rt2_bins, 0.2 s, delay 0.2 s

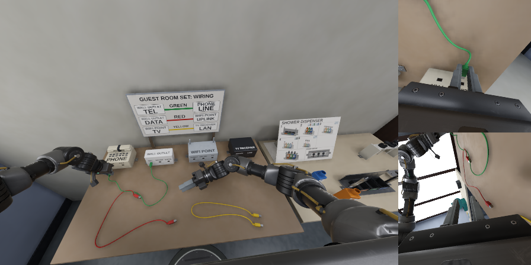R 415 43 968, -24 93 -26, 7 -25 -96, 26. L 578 478 897, 25 0 -97, 1 100 0, 14. Base. Camera 132 -9 1622, 71 -7 -70, -10 -99 0

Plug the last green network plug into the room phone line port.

0 128 128 128 128 128 128 195 128 128 128 128 128 128 255 128 128 128
